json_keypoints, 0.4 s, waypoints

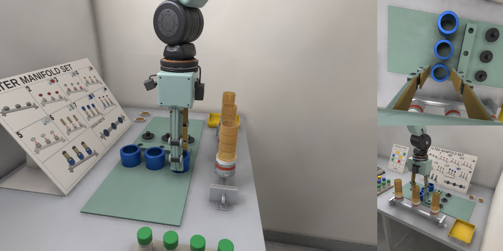R 679 -250 50, 0 0 -100, 1 -100 0, 72. Camera 581 267 389, 13 -90 -43, -99 -15 2
{"arm": {"points": [679.5, -249.3, 170.2, 679.1, -203.8, 50.1, 679.7, -295.3, 50.2]}}

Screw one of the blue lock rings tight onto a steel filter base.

{"arm": {"points": [679.5, -249.3, 170.2, 679.2, -213.8, 50.2, 679.7, -285.3, 50.3]}}
